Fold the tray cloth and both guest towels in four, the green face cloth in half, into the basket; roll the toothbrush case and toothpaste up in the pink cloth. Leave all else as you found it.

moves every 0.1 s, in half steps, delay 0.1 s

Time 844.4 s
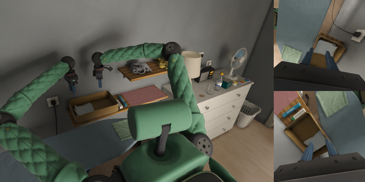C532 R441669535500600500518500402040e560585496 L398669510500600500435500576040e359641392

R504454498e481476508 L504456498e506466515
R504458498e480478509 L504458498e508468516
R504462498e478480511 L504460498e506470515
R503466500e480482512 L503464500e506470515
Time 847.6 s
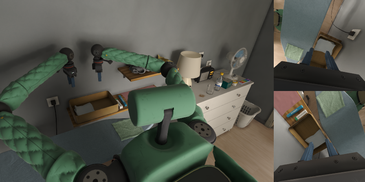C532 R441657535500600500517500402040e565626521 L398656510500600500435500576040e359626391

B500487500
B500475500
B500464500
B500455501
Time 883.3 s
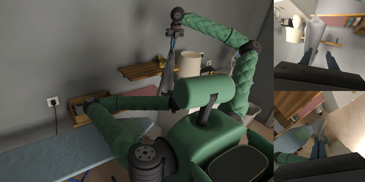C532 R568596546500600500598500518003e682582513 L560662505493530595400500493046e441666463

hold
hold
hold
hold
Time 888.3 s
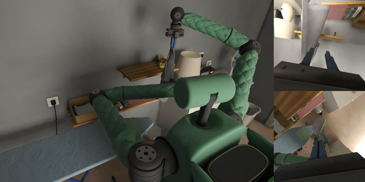C532 R568597546500600500598500518003e682582513 L561646523477529593403495478040e452653471

L499476530502494501500e511482506
L498484529502496501500
L493492525
L491498521
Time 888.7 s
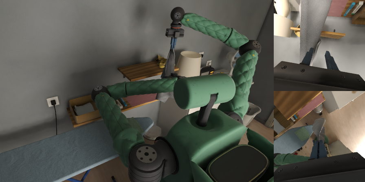C532 R568597546500600500598500518003e682582513 L561643530472528592404494473040e454649472

L492504519
L494504521500500500500
L494504521
L492504519
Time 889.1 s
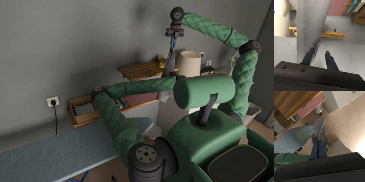C532 R568596545500600500598500518003e682582513 L560644535472528592404494473040e453651471

L492504517
L493502515e497504498
L495500509
L498498503
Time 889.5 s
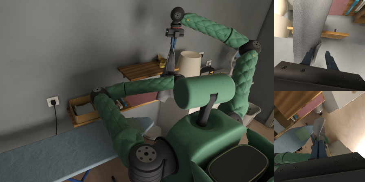C532 R568596546500600500598500518003e682582513 L558645540472528592404494473040e452651471

hold
L500498497
hold
hold
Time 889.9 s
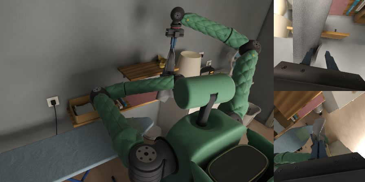C532 R568596546500600500598500518003e682582513 L558645541472528592404494473040e452651470

hold
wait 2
L497498498500500500488
L496498502500500500484
L495498503
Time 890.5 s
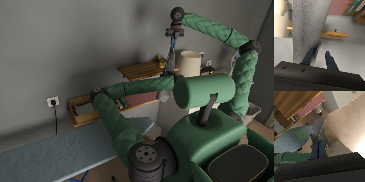C532 R568596546500600500598500518003e682582513 L558646541472528592404494473040e451651470

L495500506
L495500506
L496500505
L499498502
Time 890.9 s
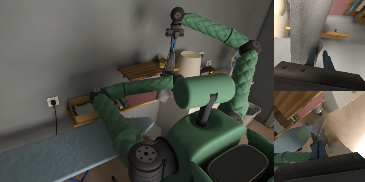C532 R568596546500600500598500518003e682582513 L557646543472528592404494473024e451652470

hold
hold
L498496496500500500476
hold
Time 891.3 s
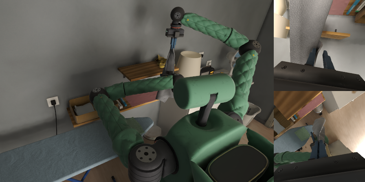C532 R568596546500600500598500518003e682582513 L557646543472528592404494473024e451652470

hold
hold
hold
hold
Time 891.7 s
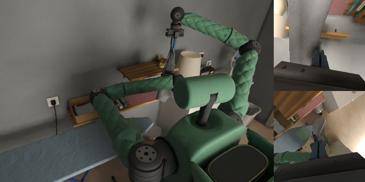C532 R568596546500600500598500518003e682582513 L557646543472529592404494473003e451652470

hold
hold
hold
hold
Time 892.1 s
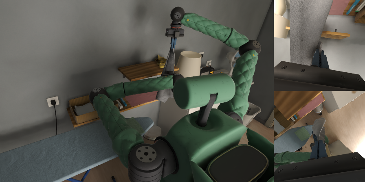C532 R568596546500600500598500518003e682582513 L557646543472529592404494473003e451652470

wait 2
R497496495500496500500 L499496494
R494496495500490500500 L499496492498498499500
R491498495500484500500 L497496488497498498500
R490500497500480500500 L497494485495498496500
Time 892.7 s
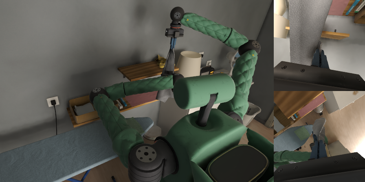C532 R567596545500600500597500523003e682582514 L557646543472530591404494472003e451652470

R487500497500476500500e486504512 L494492482492498497500
R485498496502472501500 L494492482491498495500
R484496495502468501500 L495494481492498494500
R484498495500468500500 L496494479492496494500
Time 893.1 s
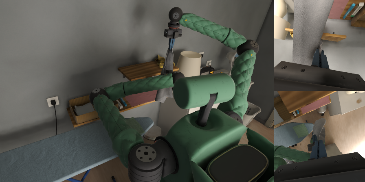C532 R565597546500600500591500541003e680582515 L556645540472536589404496471003e451653470

R483500496500468500500 L495494481491496495500e502506501
R483500496500468500500e480508515 L495494481491498495500e498502499
R484498495500468500500e480504515 L493492479491498495500e497496498
R484498495500468500500e482506516 L495490478492496494500e494486498
